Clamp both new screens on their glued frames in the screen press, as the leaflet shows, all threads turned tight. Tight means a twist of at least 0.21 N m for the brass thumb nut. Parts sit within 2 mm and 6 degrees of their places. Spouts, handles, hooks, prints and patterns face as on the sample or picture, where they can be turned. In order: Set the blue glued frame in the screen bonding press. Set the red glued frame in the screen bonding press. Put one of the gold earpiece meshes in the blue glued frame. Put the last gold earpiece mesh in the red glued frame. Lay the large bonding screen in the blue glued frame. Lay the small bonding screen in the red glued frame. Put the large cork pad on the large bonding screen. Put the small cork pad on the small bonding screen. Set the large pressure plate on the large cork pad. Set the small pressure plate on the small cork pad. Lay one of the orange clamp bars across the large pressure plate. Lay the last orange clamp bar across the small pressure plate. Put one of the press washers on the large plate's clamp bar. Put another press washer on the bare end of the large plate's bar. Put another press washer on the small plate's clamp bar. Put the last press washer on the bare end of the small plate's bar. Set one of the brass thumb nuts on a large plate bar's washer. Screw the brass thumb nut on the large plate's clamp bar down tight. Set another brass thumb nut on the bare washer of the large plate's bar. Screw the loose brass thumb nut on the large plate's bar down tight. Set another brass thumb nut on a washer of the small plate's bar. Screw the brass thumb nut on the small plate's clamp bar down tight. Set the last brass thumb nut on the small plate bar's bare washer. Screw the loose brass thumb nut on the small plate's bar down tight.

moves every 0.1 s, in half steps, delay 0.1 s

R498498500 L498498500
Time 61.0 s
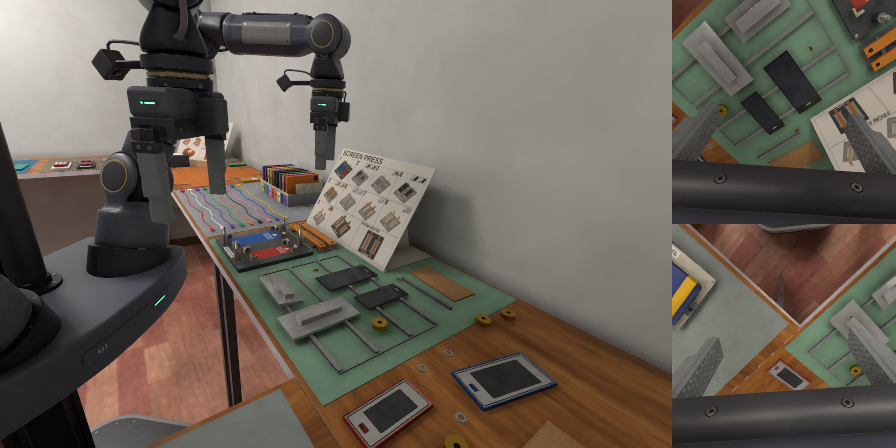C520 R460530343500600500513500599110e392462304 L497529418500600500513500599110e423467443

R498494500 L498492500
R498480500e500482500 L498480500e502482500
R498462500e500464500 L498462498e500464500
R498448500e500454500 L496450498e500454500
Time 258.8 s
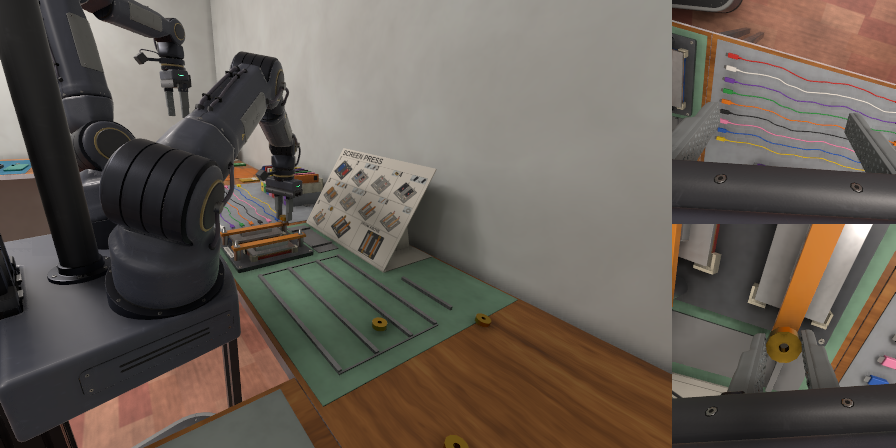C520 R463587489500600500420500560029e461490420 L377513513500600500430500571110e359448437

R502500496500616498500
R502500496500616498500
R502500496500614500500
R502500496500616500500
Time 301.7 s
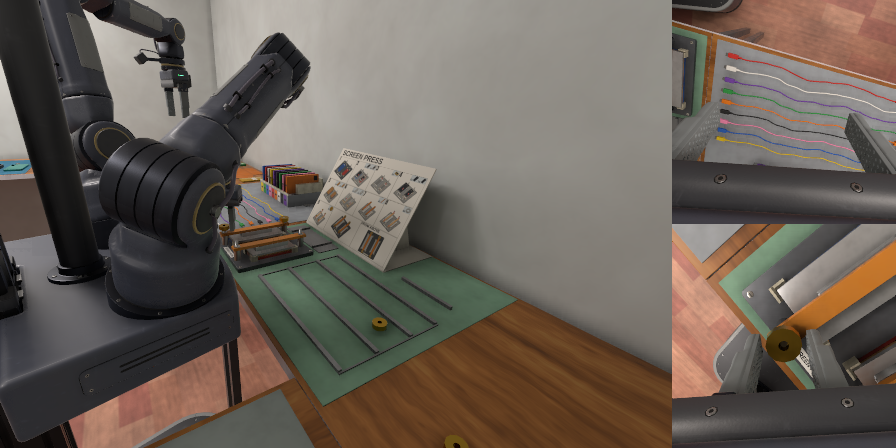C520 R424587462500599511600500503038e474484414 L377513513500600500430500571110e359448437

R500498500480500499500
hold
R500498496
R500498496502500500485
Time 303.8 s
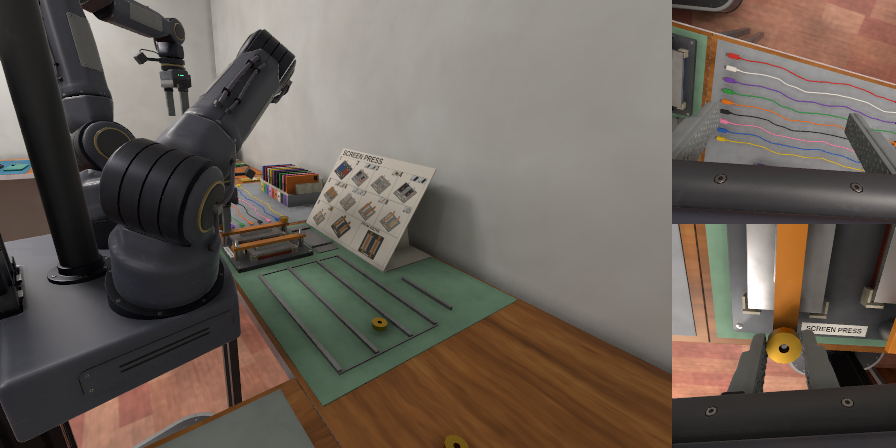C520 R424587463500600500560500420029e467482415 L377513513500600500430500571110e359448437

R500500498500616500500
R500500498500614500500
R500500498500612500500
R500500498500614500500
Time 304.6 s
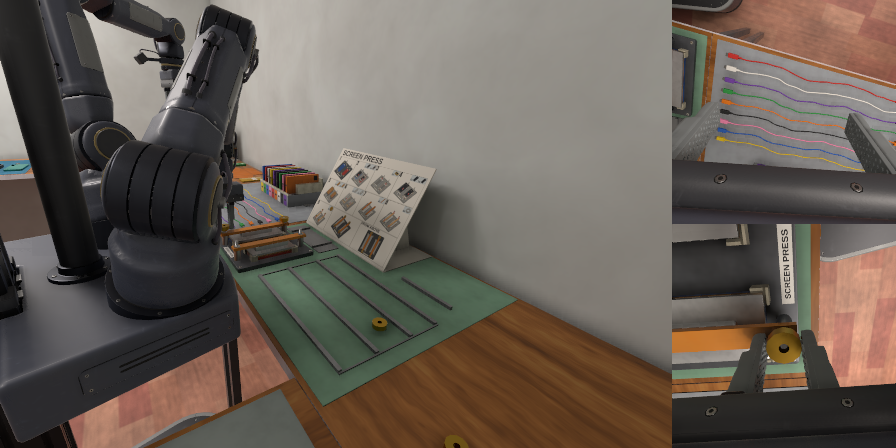C520 R424587462500600500413500451029e450474411 L377513513500600500430500571110e359448437

R500500498500614500500
R500500498500616500500
R500500498500616500500
R500500498500616500500
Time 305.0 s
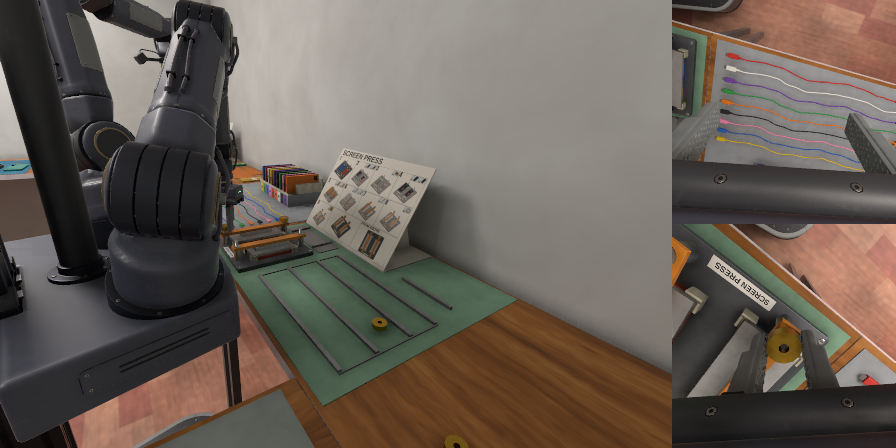C520 R424587462500600500405500531029e441473409 L377513513500600500430500571110e359448437

R500500498500616500500
R500500498500614500500
R500500498500614500500
R500500498500614500500
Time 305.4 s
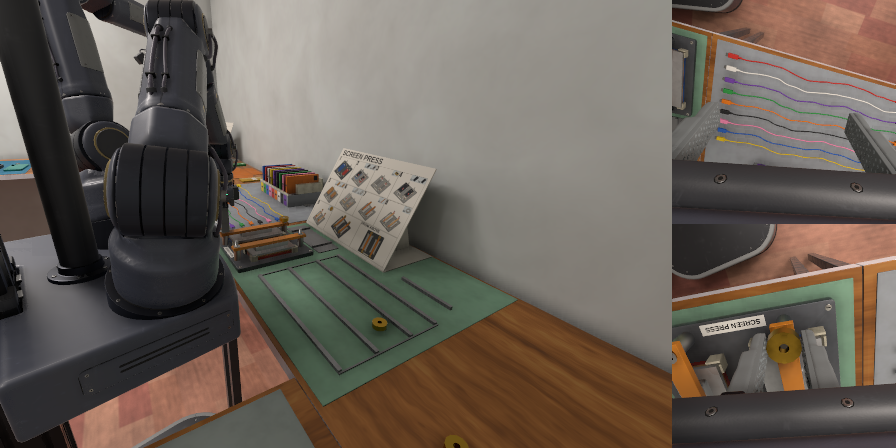C520 R424587462500600500461500592029e431473407 L377513513500600500430500571110e359448437

R500500498500614500500
R500500498500612500500
R500500498500590500500
R500498498500566500510
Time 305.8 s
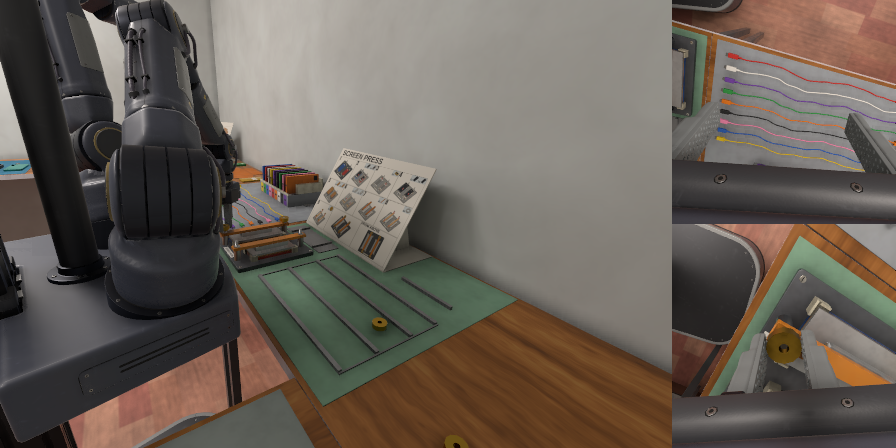C520 R424587463500600500542500591029e421475405 L377513513500600500430500571110e359448437

R500498498500534500509
hold
hold
R500500498500496500500
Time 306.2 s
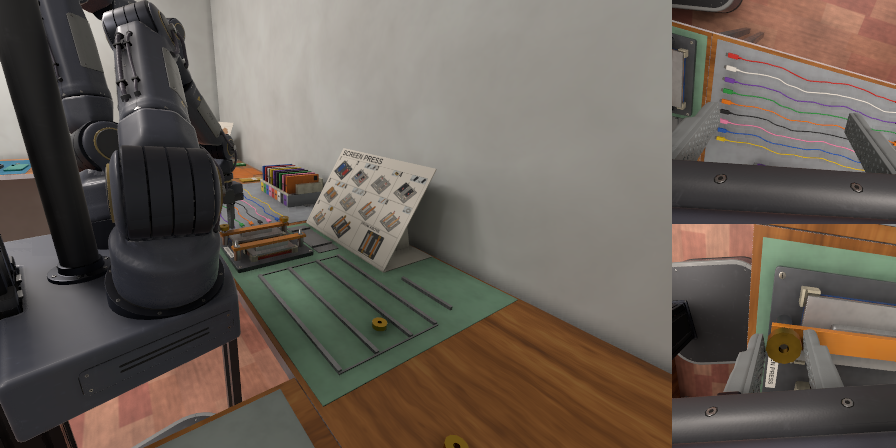C520 R424587463500600500568500573039e417476404 L377513513500600500430500571110e359448437

R500500496500476500500
R500498496500450500500
R502498498500418500500
R502500498500394500500
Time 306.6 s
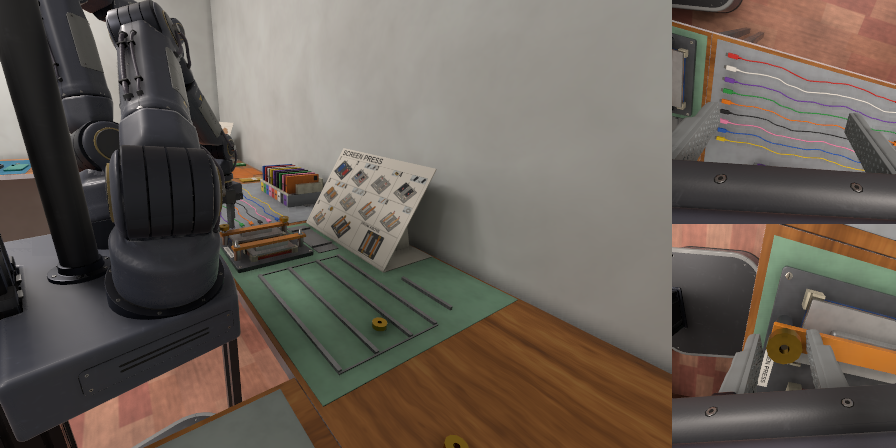C520 R424587463500600500554500584038e420475405 L377513513500600500430500571110e359448437

R500498498500382500500
R500498498500382500500
R500498498502380500500
R500498496502380500500
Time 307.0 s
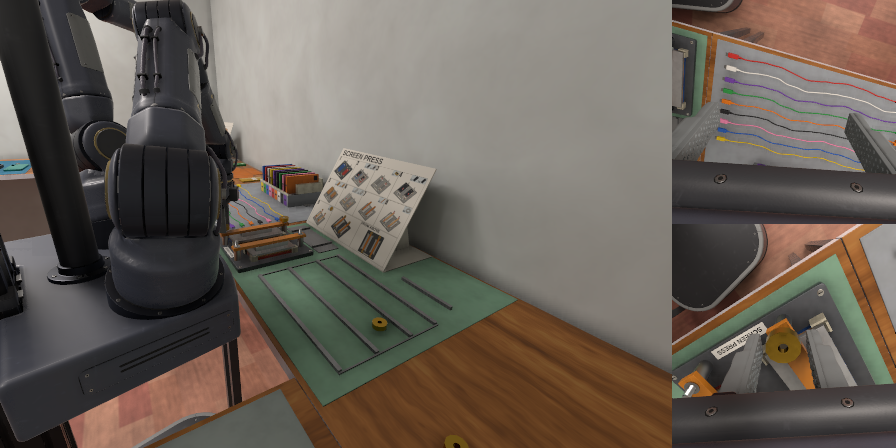C520 R424587463500600500476500597038e429473407 L377513513500600500430500571110e359448437

R500498496500382500500
R500500498500380500500
R500500498500382500500
R500498496500380500500
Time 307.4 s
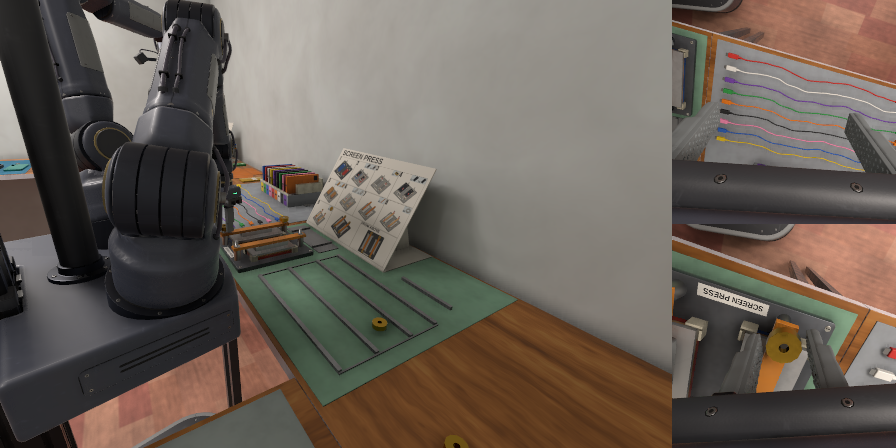C520 R424587463500600500410500543038e440473409 L377513513500600500430500571110e359448437

R500498496500380500500
R500498498500382500500
R500500498500382500500
R500498498500382500500
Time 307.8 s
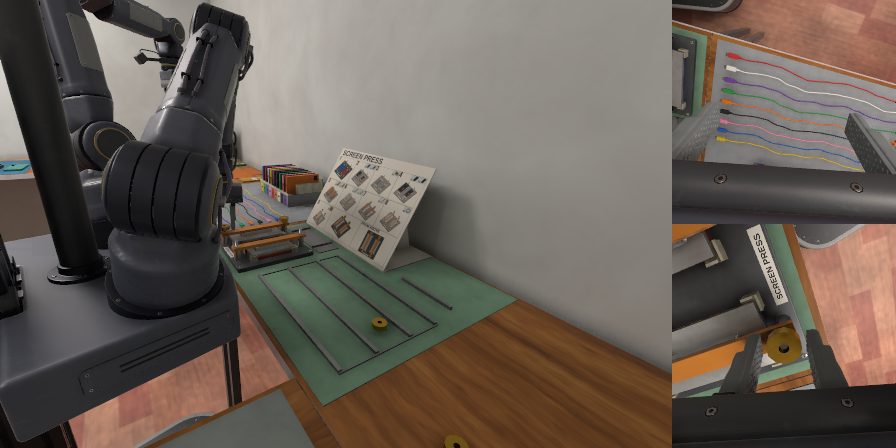C520 R424587463500600500409500458038e450474411 L377513513500600500430500571110e359448437

R500498498500384500500
R500498498502382500500
R500500496502382500500
R500500496500380500500
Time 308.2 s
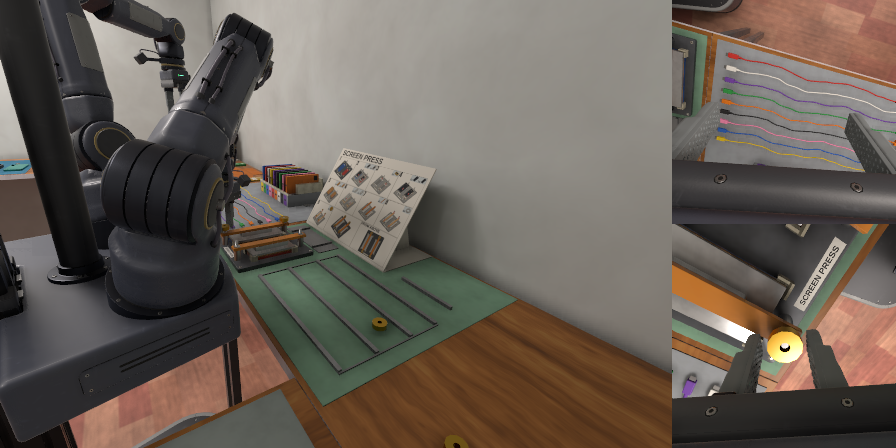C520 R424587463500600500474500404038e459478414 L377513513500600500430500571110e359448437

R500500496500380500500
R500498498500382500500
R500498498500382500500
R500500498500384500500
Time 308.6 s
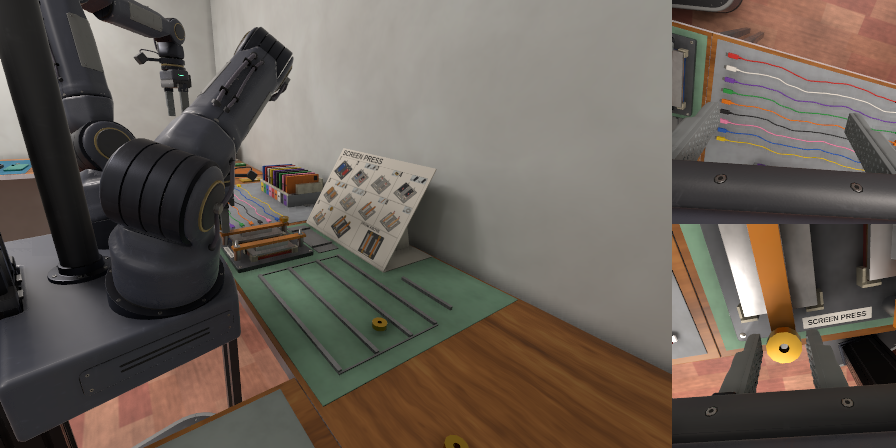C520 R424587463500600500557500418038e467483415 L377513513500600500430500571110e359448437

R502500498502406500500
R500500496502430500485
R500498496500462500500
hold
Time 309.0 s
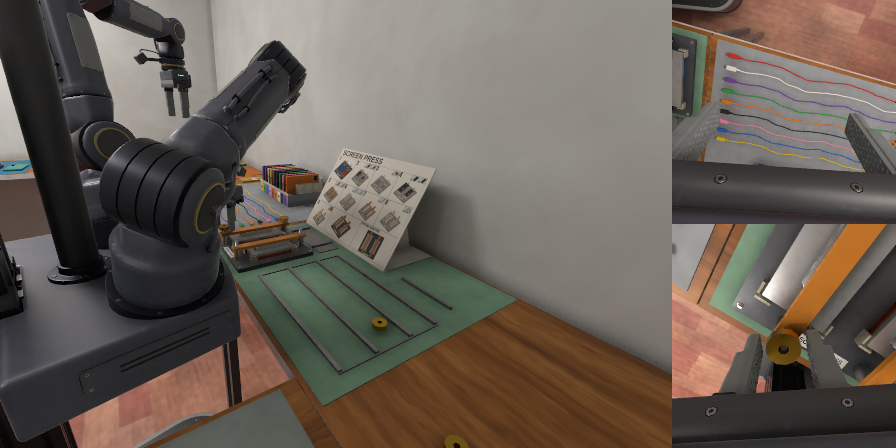C520 R424587463500600500597500475038e473487416 L377513513500600500430500571110e359448437

hold
hold
hold
hold
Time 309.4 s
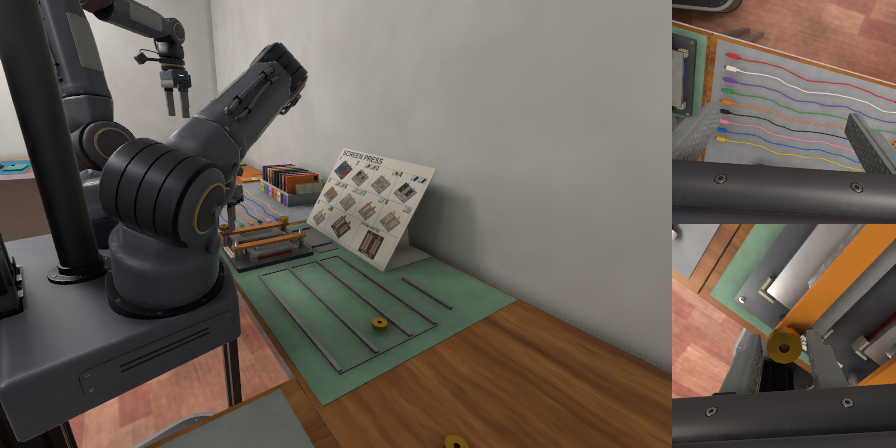C520 R424587462500600500598500480038e473487417 L377513513500600500430500571110e359448437

hold
hold
R500498498
hold
R500498498500500500490
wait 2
R500498498502524500500
R500498498502552500500
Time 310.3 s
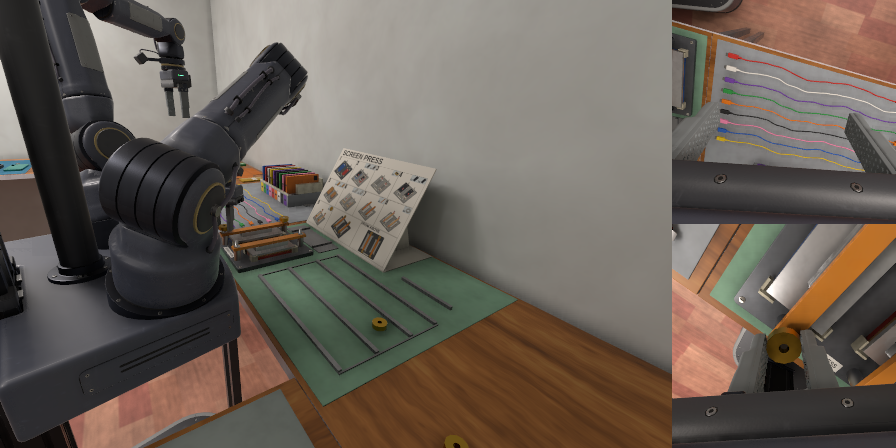C520 R424587462500600500598500480029e473488417 L377513513500600500430500571110e359448437

R500498498500582500500
R500498498500606500500
R500498498500616500500
R500498498500622500500
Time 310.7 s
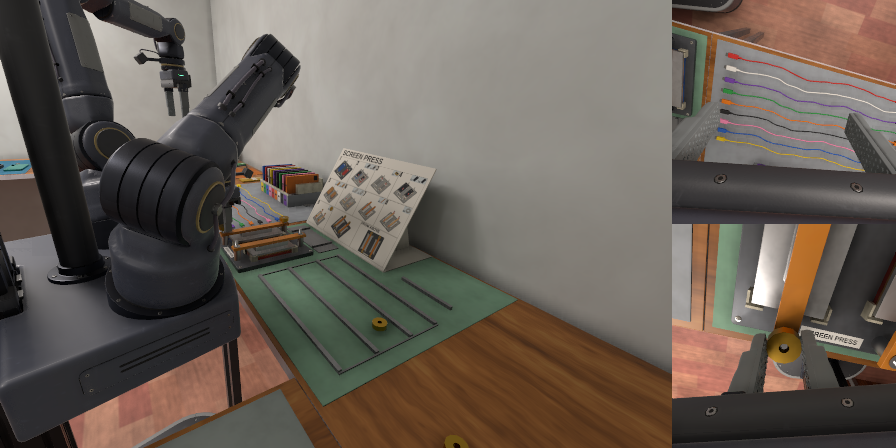C520 R424587462500600500573500431029e469484416 L377513513500600500430500571110e359448437

R500498498500618500500
R500498498500618500500
R500498498500620500500
R500498498500620498500
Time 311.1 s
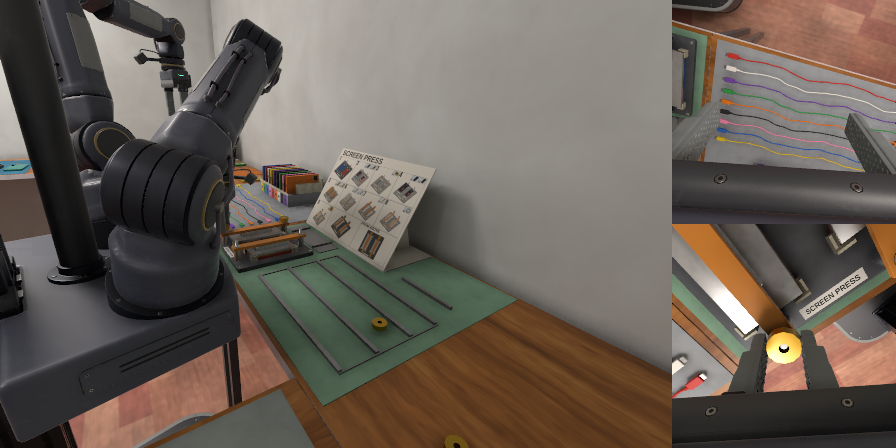C520 R424587463499600500493500400029e461479414 L377513513500600500430500571110e359448437

R500498498500618498500
R500498498500618500500
R500498498500620500500
R500498498500620500504
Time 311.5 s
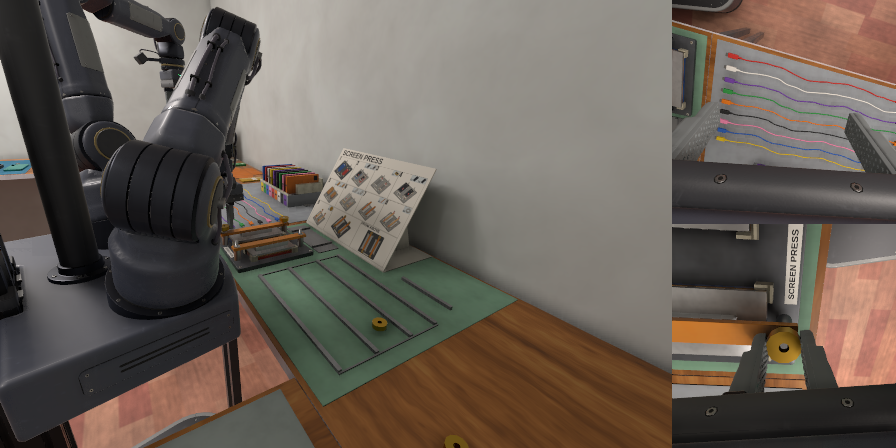C520 R424587463500600500419500442028e452475412 L377513513500600500430500571110e359448437

R500498498500618500500
R500498496500618500500
R500498496502616500500
R500498496500620500500
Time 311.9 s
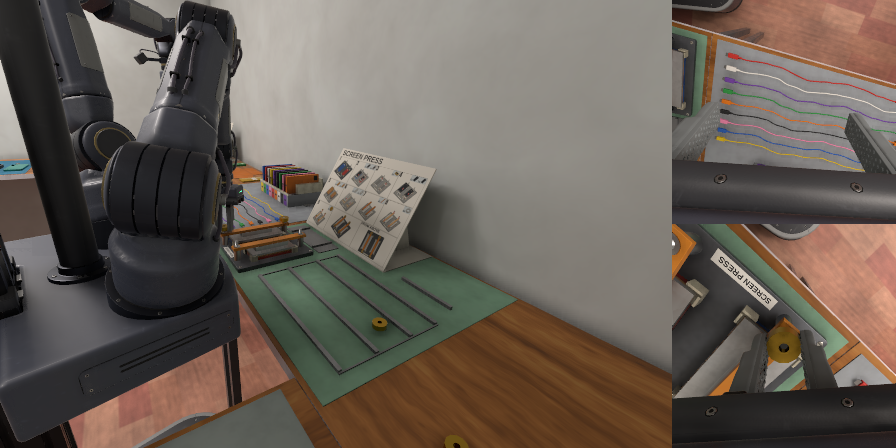C520 R424587463500600500403500524027e442473410 L377513513500600500430500571110e359448437

R500498498500620500500
R500498498500622500500
R500498498500618500500
R500498498500620500500
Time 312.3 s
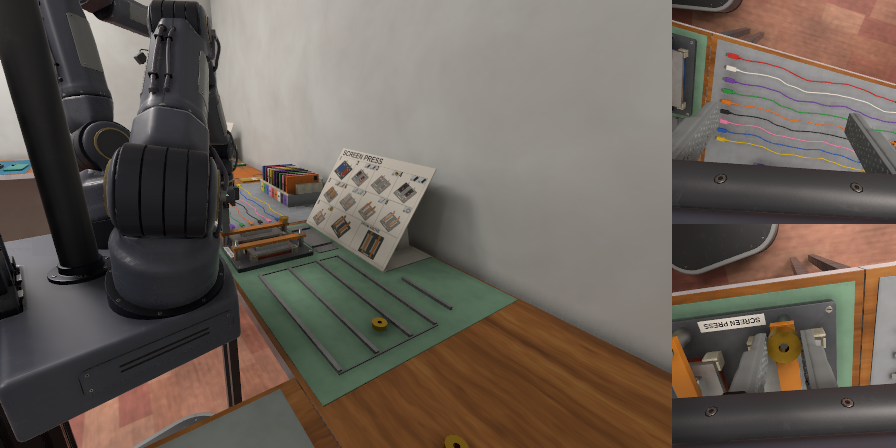C520 R424587463500600500457500590028e432473408 L377513513500600500430500571110e359448437

R498498498500618500500
R498498498500614500500
R498498498500592500500
R498498498500570500511
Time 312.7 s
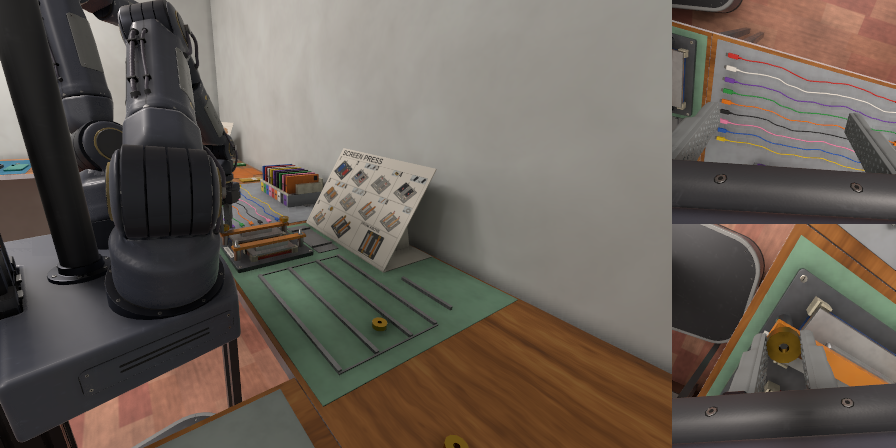C520 R424587462500600500541500591028e422475405 L377513513500600500430500571110e359448437

R500498498500536500500
R500498498500512500500
hold
hold
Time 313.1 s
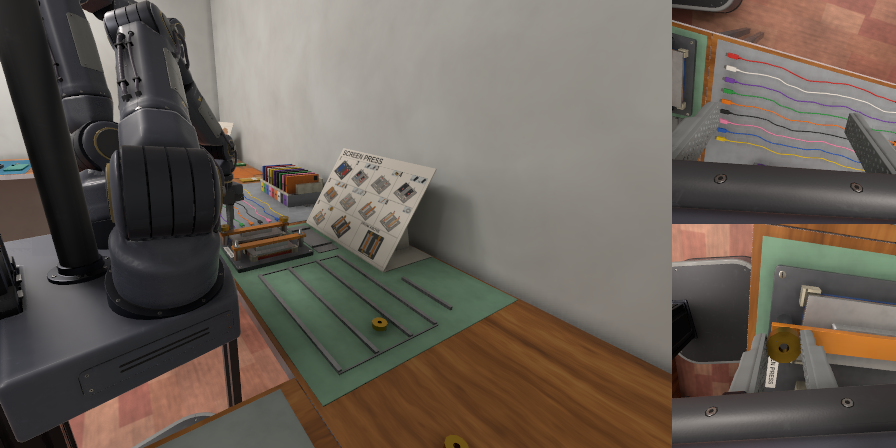C520 R424587462500600500569500573028e418476404 L377513513500600500430500571110e359448437

hold
R500500498500496500500
R500500498500476500500
R500498498500452500500
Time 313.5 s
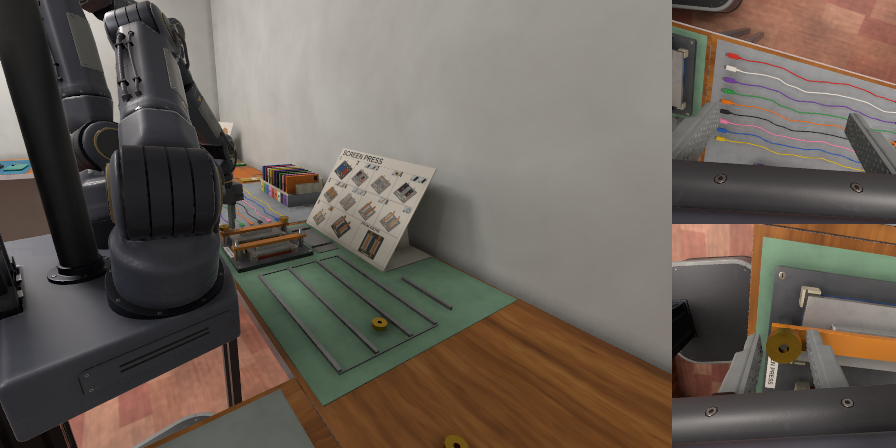C520 R424587463500600500568500573039e418476405 L377513513500600500430500571110e359448437

R500498498500424500500
R502498496500400500500
R502498496500390500500
R500498498500390500500
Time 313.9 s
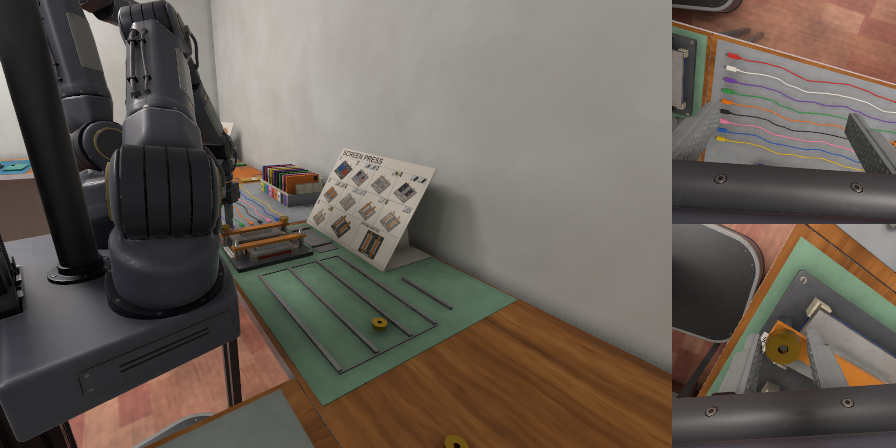C520 R424587463500600500521500598039e424474406 L377513513500600500430500571110e359448437

R498500498500386500500
R500498498500388500500
R500498496500390500500
R500498496500390500500
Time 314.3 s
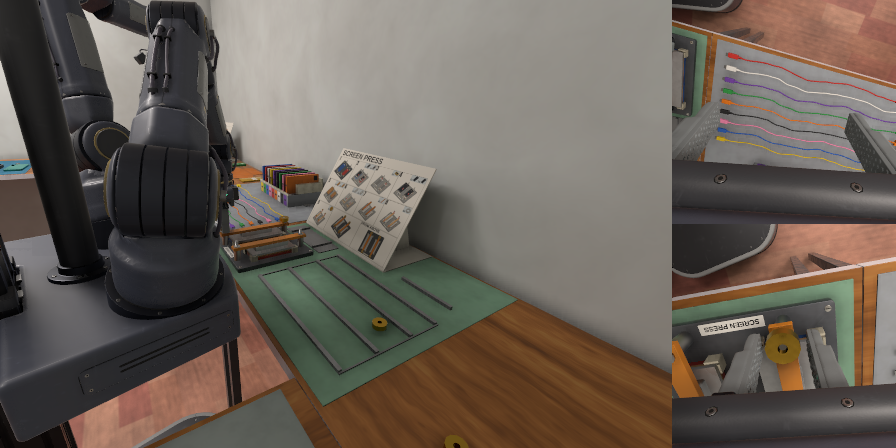C520 R424587463500600500443500582039e434473408 L377513513500600500430500571110e359448437

R500500496500388500500
R502500498500386500500
R500498498500386500500
R500498498500388500500
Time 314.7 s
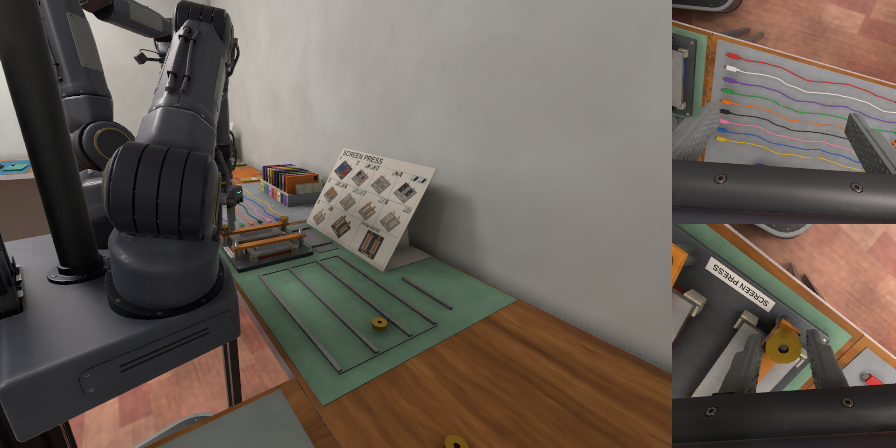C520 R424587462500600500401500514039e443473410 L377513513500600500430500571110e359448437

R500498498500388500500
R500500498500388500500
R500498498500388500500
R500498496500386500500
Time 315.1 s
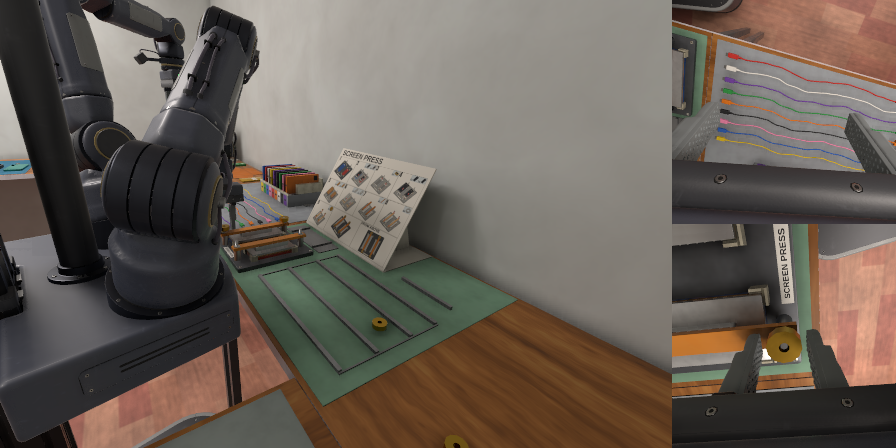C520 R424587463500600500422500437039e453475412 L377513513500600500430500571110e359448437

R500498496500388500500
R500500496500388500500
R500500498500388500500
R500500498500388500500
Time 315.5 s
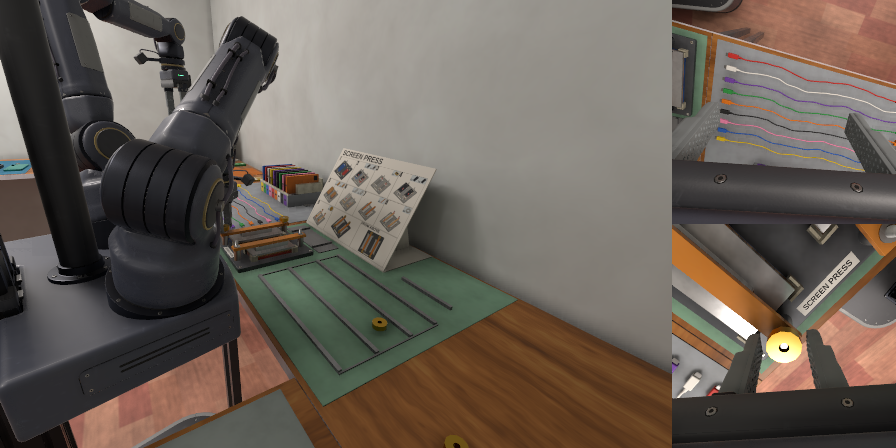C520 R424587463500600500494500400039e461479414 L377513513500600500430500571110e359448437

R500498498500390500500
R500498498500386500500
R500498498500388500500
R500500496500392500500
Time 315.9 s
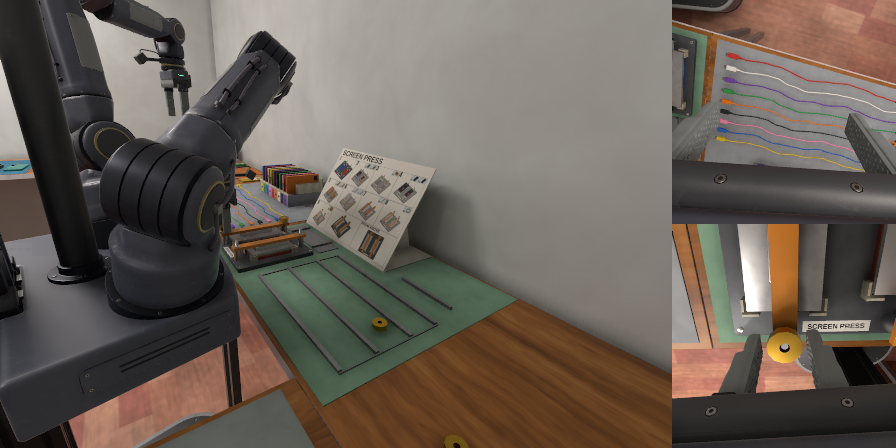C520 R424587463500600500570500428039e469484416 L377513513500600500430500571110e359448437

R500500496500408500500
R502498498500434500485
R500498498500466500500
hold
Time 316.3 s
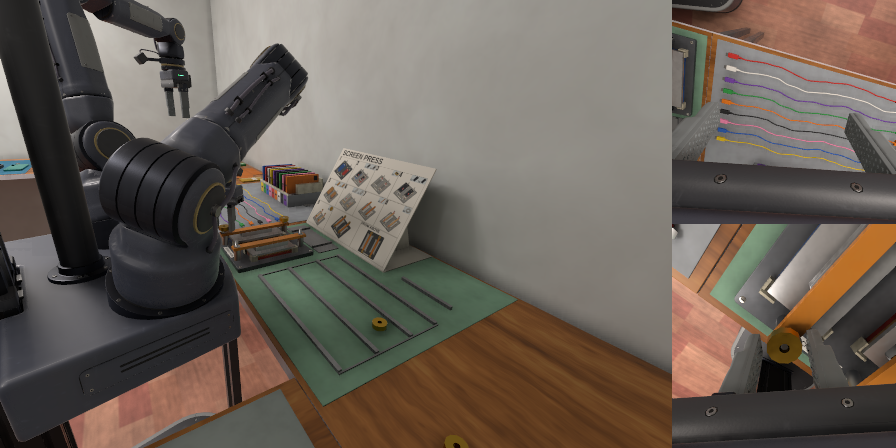C520 R424587463500600500599500486039e473488417 L377513513500600500430500571110e359448437

hold
hold
hold
R500498498502500500492
R500498498502500500492
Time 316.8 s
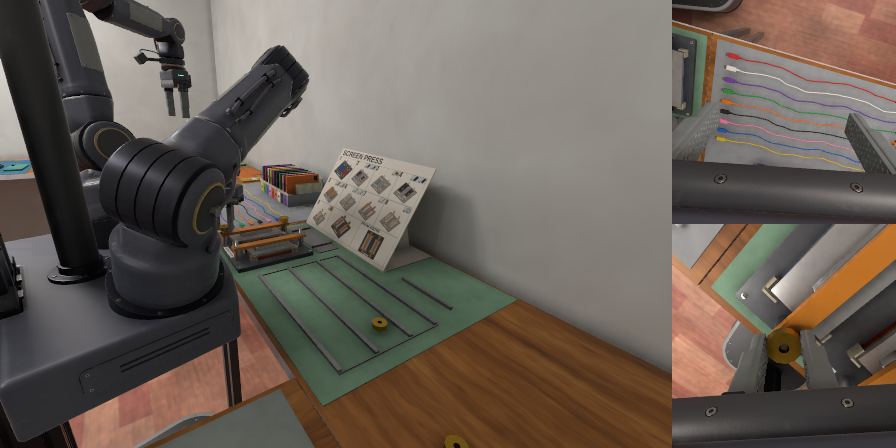C520 R424587463500600500600500491029e474489417 L377513513500600500430500571110e359448437

hold
hold
R500500498500524502500
R500500498500550502500
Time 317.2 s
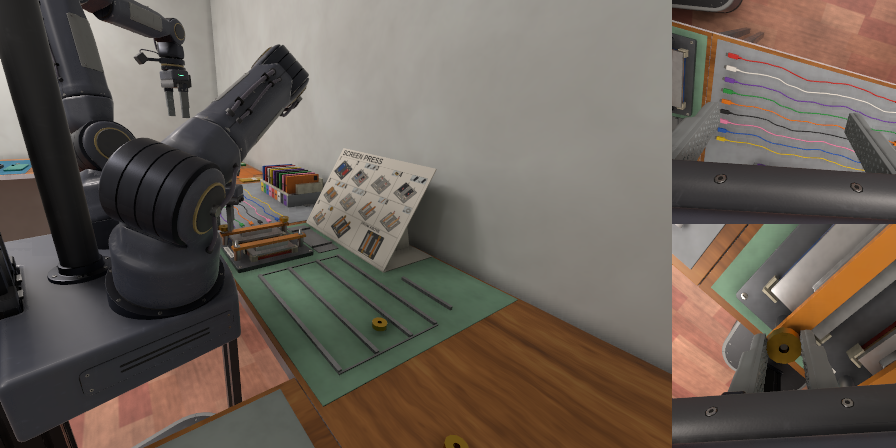C520 R424587463500600500599500489028e474488417 L377513513500600500430500571110e359448437

R500500498500578500500
R500500498500600500500
R500500498500610500500
R500500498500612500500
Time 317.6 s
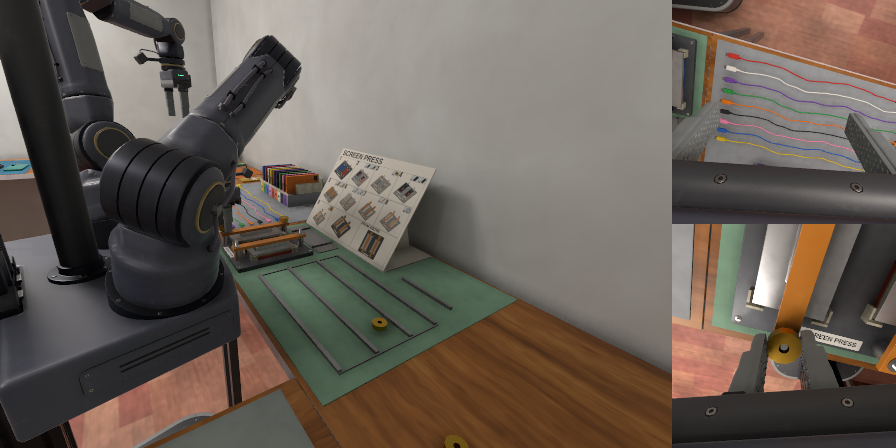C520 R424587463500600500575500434028e470485416 L377513513500600500430500571110e359448437

R500500498500612500500
R500500498500612500500
R500500498500612498500
R500500498500610498500
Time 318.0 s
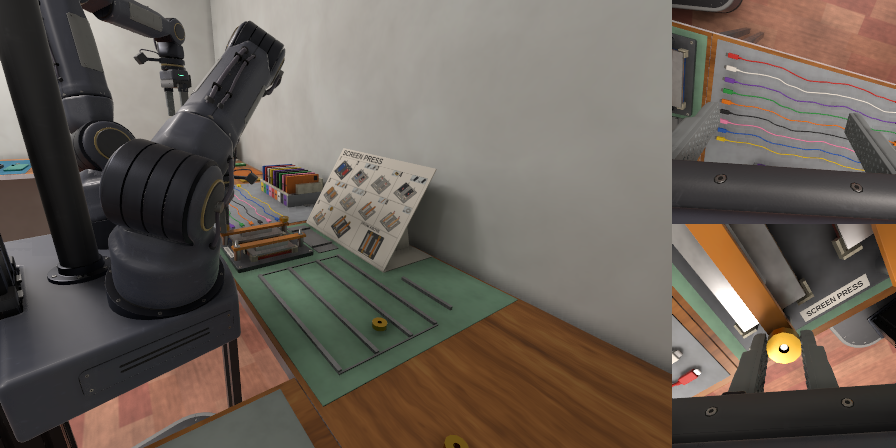C520 R424587463500600500503500400028e463480414 L377513513500600500430500571110e359448437

R500500498500614500500
R500498498502614500504
R500498498500612500500
R500498498500610500500
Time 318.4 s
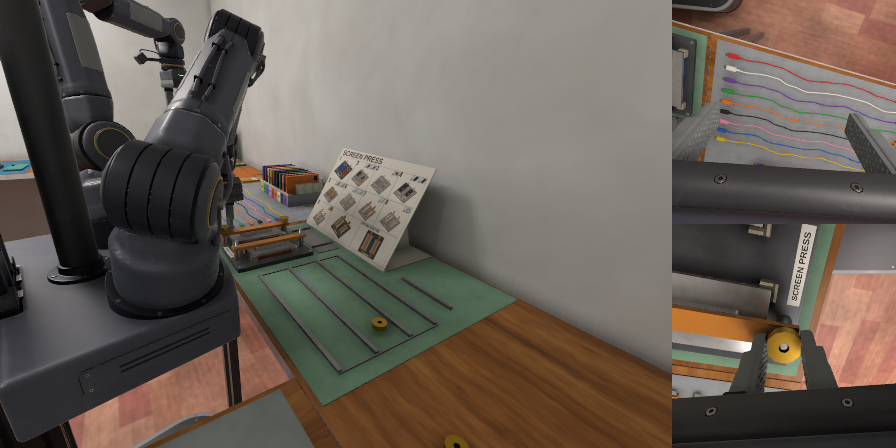C520 R424587463500600500428500431028e454476413 L377513513500600500430500571110e359448437

R500498498500612500500
R500498498500610500500
R500498498500614498500
R500498498500612500500
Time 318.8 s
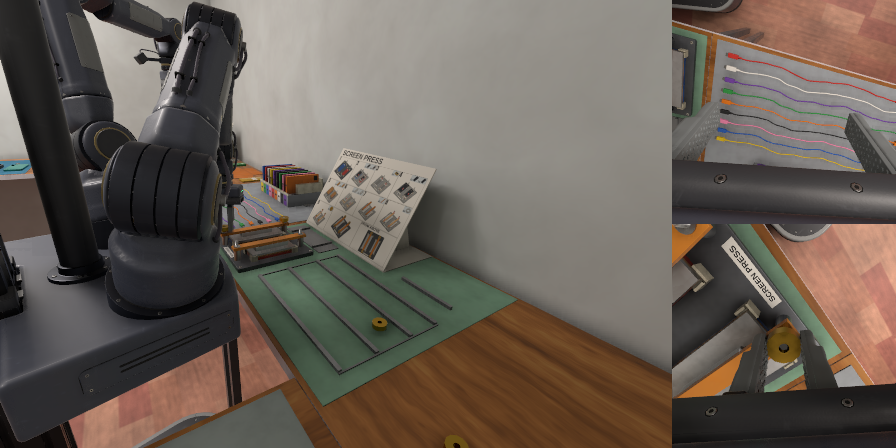C520 R424587463500600500400500506028e445474411 L377513513500600500430500571110e359448437

R500498498500612500500
R500498498500612500500
R500498498500610498500
R500498498500612498500
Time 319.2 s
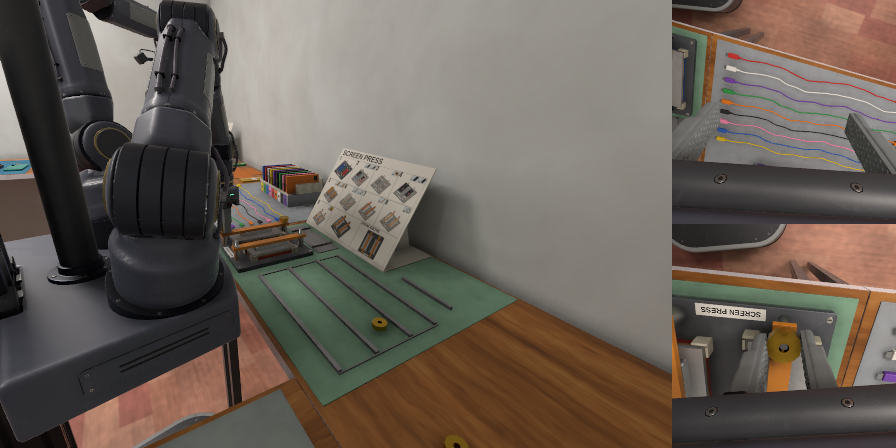C520 R424587463499600500437500578028e436473409 L377513513500600500430500571110e359448437

R500498498500612500500
R500498498500612500500
R500498498500612500500
R500498498500606500500
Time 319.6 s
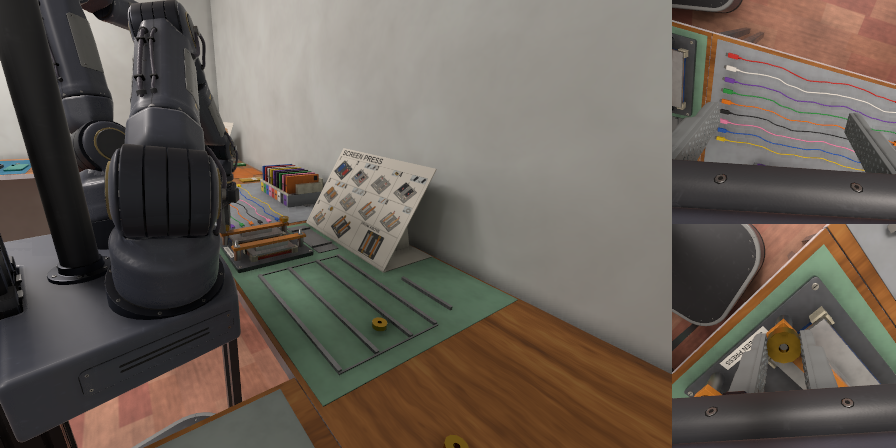C520 R424587462500600500514500599028e426474407 L377513513500600500430500571110e359448437

R500498498500590500500
R500498498500564500511
R500498498500534498500
hold
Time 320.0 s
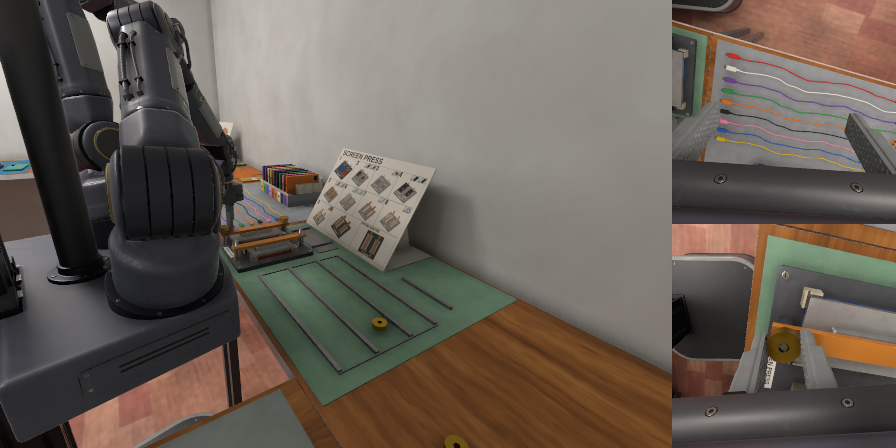C520 R424587463500600500567500574030e419476405 L377513513500600500430500571110e359448437

R500500498500502500500
R500500496500496500500
R500500496500476500500
R500498496500450500500
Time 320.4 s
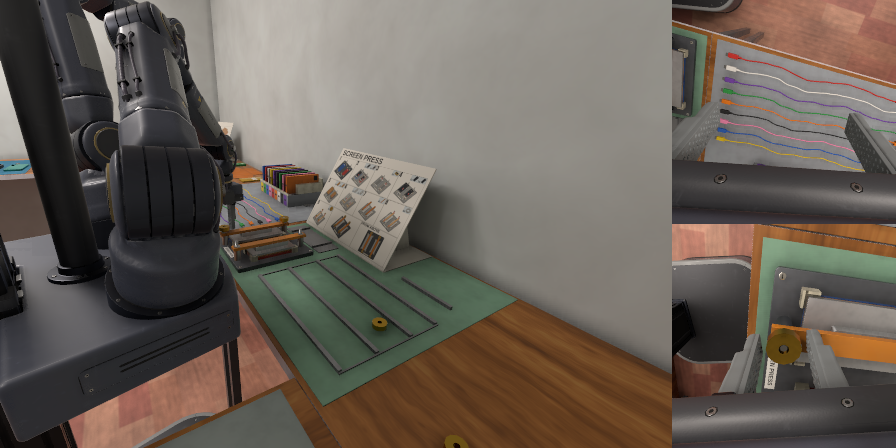C520 R424588463500600500566500575039e418476405 L377513513500600500430500571110e359448437

R502498498500420500500
R502498498500398500500
R500500498500390500500
R500498498500386500500
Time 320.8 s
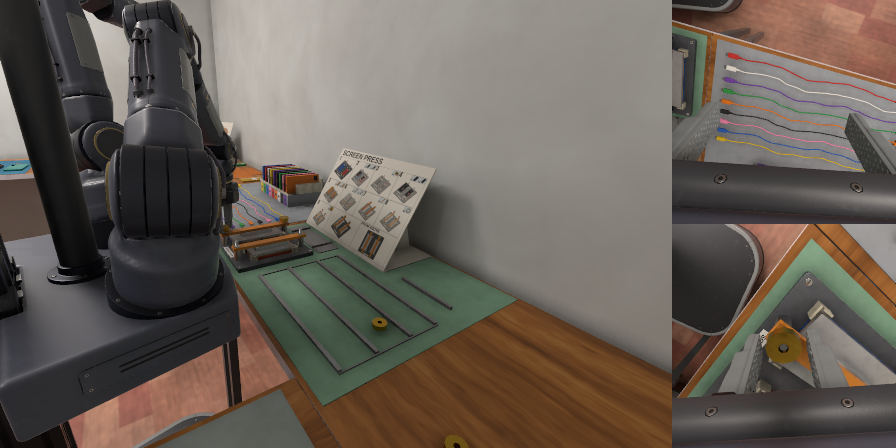C520 R424587463500600500509500600039e424474406 L377513513500600500430500571110e359448437

R500498496500386500500
R500498496500386500500
R500498498500388500500
R500500498500386500500
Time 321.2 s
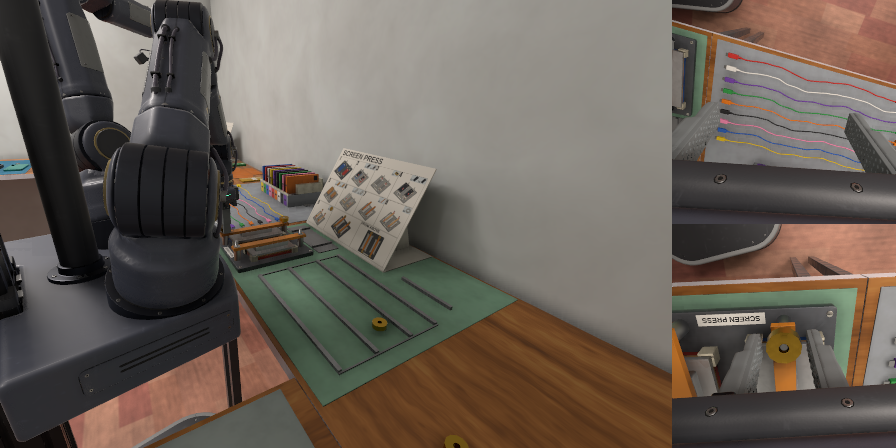C520 R424587463500600500432500573039e434473408 L377513513500600500430500571110e359448437

R500500498500386500500
R500498496500386500500
R500498498500386500500
R500498498500384500500
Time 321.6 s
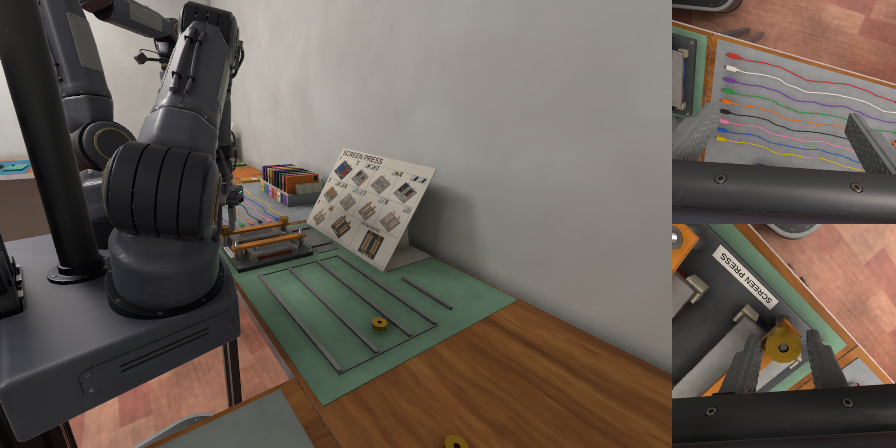C520 R424587463500600500400500498039e444473410 L377513513500600500430500571110e359448437

R500498498500386500500
R500498496500384500500
R500500496500386500500
R500500498500386500500
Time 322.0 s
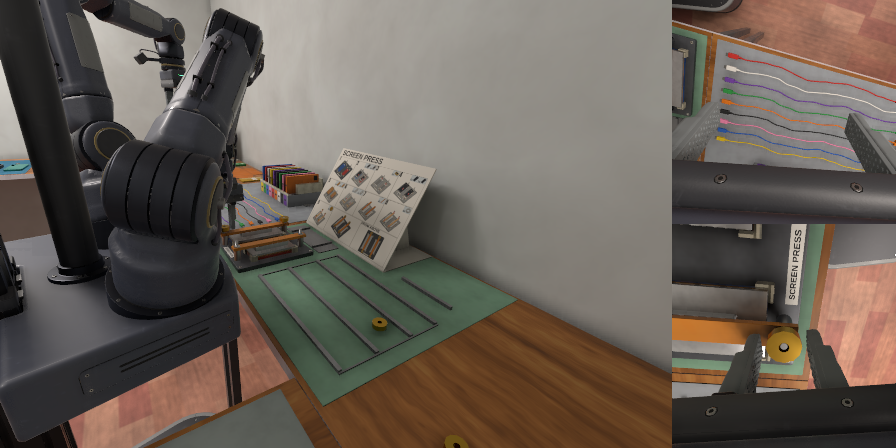C520 R424587463500600500435500424039e454476413 L377513513500600500430500571110e359448437

R500500498500386500500
R500498498500386500500
R502498496500384500500
R500498496500384500500
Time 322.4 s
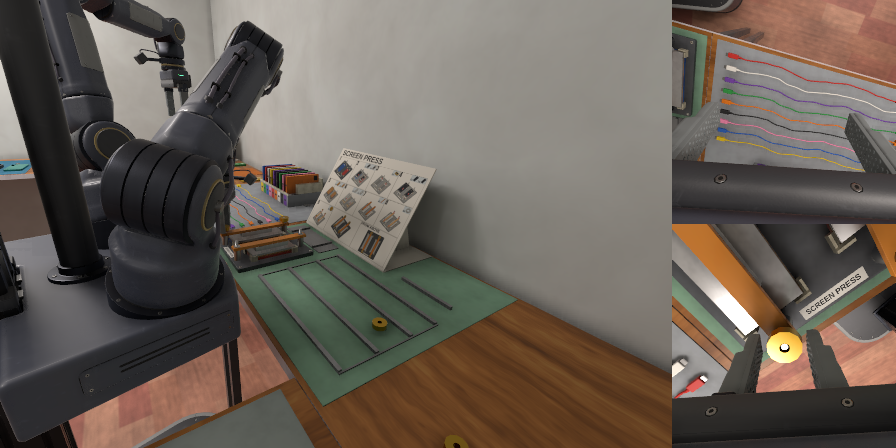C520 R424587463500600500514500401039e462480415 L377513513500600500430500571110e359448437

R500500496500386500500
R500500498502384500500
R500498498502384500500
R500498498500390500500
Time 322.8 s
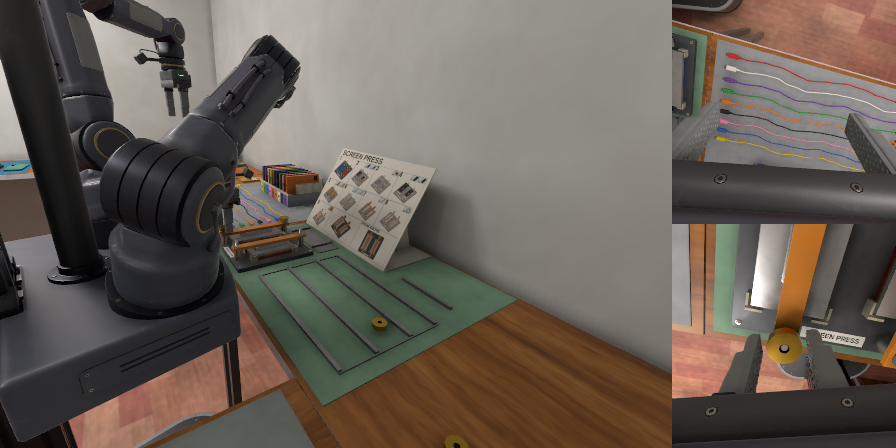C520 R424587463500600500584500445039e470485416 L377513513500600500430500571110e359448437

R500500498500410500500
R500500498500434500485
R500498496500464500500
hold
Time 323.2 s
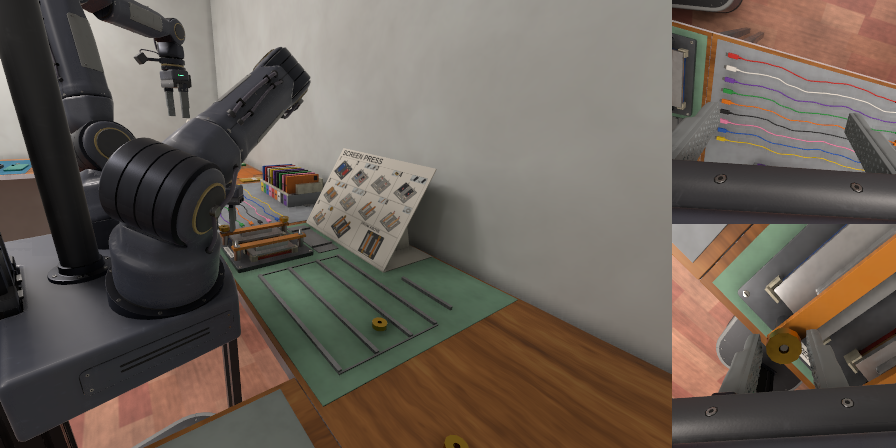C520 R424588463500600500600500501039e474489417 L377513513500600500430500571110e359448437

hold
hold
R500500498500500500493
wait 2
R500500498500524500500
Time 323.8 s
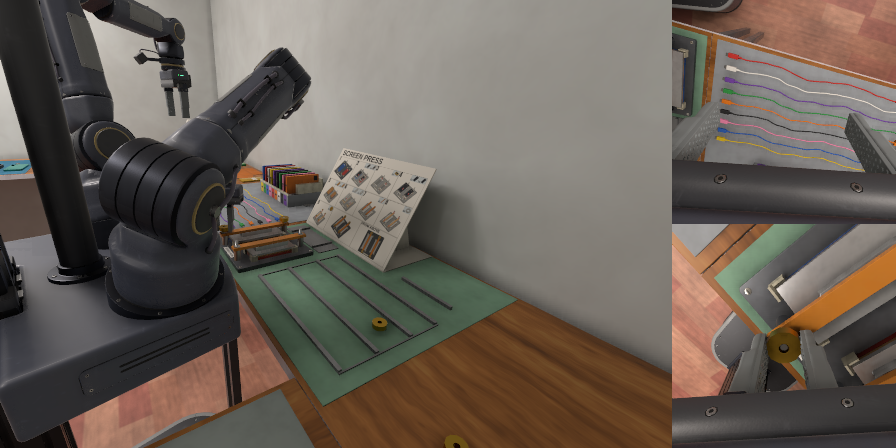C520 R424587463500600500600500504028e475489417 L377513513500600500430500571110e359448437

R500500498500552500500
R500500498500580500500
R500500498500600500500
R500500498500612500500
